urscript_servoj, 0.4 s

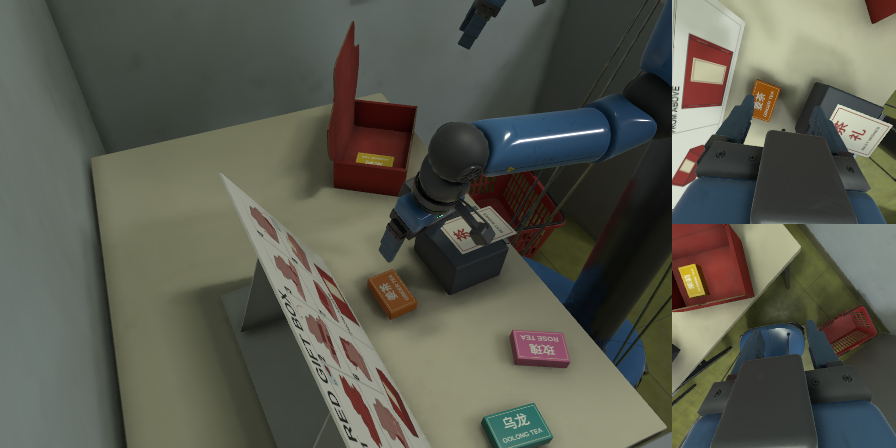R joints -5 -29 137 -1 -89 5, 326 -200 1009, 34 0 -94, 0 -100 0, 61. L joints 32 -9 106 15 -92 -73, 381 337 910, 20 -17 -96, -67 -74 -1, 81. Torso joints 824. Base. Camera 378 922 1537, 14 -68 -72, -98 -21 0
servoj([-0.0857, -0.5034, 2.3984, -0.0252, -1.5479, 0.0833]) # right
rq_move(91) # right
servoj([0.5566, -0.1505, 1.8424, 0.2550, -1.6091, -1.2749]) # left
rq_move(36) # left
set_torso([0.824])
set_base([0.000, 0.000, 0.0000])

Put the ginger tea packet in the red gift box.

servoj([-0.0824, -0.5047, 2.3988, -0.0240, -1.5468, 0.0805]) # right
servoj([0.6494, -0.0352, 1.6422, 0.2247, -1.6028, -1.5437]) # left
set_base([0.000, 0.000, -0.0001])
